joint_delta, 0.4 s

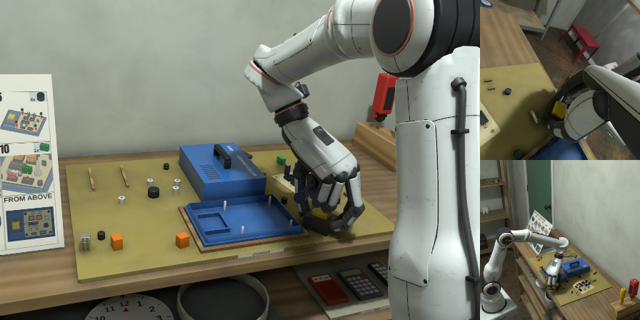R joints 14 16 100 -60 116 108, 452 -197 860, 0 -1 -100, -92 -40 0, 48, tips 22 33 176, 34 103 178, 9 103 178, -14 58 86, -30 57 77. Torso joints 346. Base. Camera -108 389 1310, 75 -52 -41, -53 -84 9

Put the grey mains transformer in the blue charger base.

R502493492488523483485t502526493i498486497m499487496r499501495l500502496
